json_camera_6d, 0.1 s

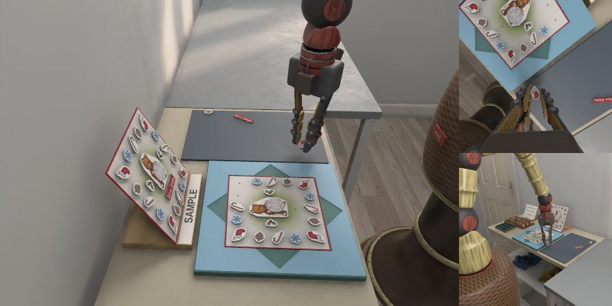R 162 -33 742, 0 78 62, -79 -38 48, 20. Camera 495, 0 -78 -63
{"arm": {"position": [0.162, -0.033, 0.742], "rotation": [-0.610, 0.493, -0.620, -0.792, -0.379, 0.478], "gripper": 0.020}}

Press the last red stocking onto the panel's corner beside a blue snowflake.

{"arm": {"position": [0.138, -0.025, 0.727], "rotation": [-0.826, 0.351, -0.442, -0.564, -0.513, 0.647], "gripper": 0.014}}
